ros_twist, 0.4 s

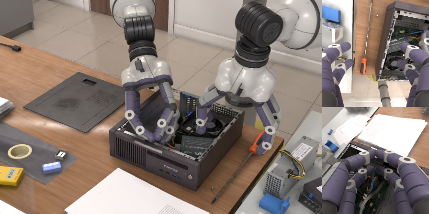R 1031 248 97, 51 61 -61, 60 -76 -26, 0, tips 29 -9 235, 29 10 236, -29 13 236, -29 -13 237. L 912 428 128, -3 -10 -99, 24 -97 9, 146, tips 30 86 235, 29 -86 234, -29 -86 235, -29 86 234. Camera 1924 924 930, -67 -50 -55, -61 79 2

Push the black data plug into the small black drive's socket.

right_twist: {linear: {x: 0.003, y: 0.002, z: 0.002}, angular: {x: 0.00, y: 0.00, z: 0.00}}
right_gripper: {position: 0.000}
right_thumb: {thumb_x: 0.000, thumb_y: 0.000, thumb_z: 0.000}
right_index: {index_x: 0.000, index_y: 0.000, index_z: 0.000}
right_middle: {middle_x: 0.000, middle_y: 0.000, middle_z: 0.000}
right_ring: {ring_x: 0.000, ring_y: 0.000, ring_z: 0.000}
left_twist: {linear: {x: 0.000, y: 0.000, z: 0.000}, angular: {x: 0.00, y: 0.00, z: 0.00}}
left_gripper: {position: 0.146}
left_thumb: {thumb_x: 0.000, thumb_y: 0.000, thumb_z: 0.000}
left_index: {index_x: 0.000, index_y: 0.000, index_z: 0.000}
left_middle: {middle_x: 0.000, middle_y: 0.000, middle_z: 0.000}
left_ring: {ring_x: 0.000, ring_y: 0.000, ring_z: 0.000}
